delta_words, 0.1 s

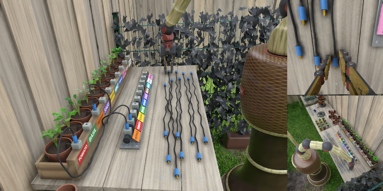R 126 553 1436, 1 100 7, -100 0 9, 22. Base. Camera 579, -3 45 89, 100 7 0

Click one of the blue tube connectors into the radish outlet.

R down 6 tipaway 0 B500500500
